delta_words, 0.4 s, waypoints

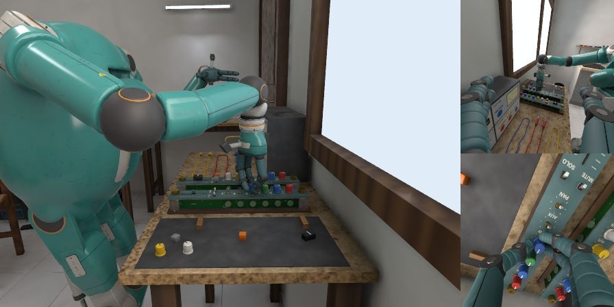R 52 254 655, 2 100 6, -49 -4 87, 7, tips 0 -13 145, 12 11 146, -12 13 147. L -48 -25 1102, 28 7 -96, -96 -4 -28, 126, tips 0 75 145, 12 -74 147, -12 -74 147. Base. Camera 314, 0 25 97, 100 2 0

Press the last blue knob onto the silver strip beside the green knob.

R right 0 open 2t500498500i500502500m500502500 L right 0
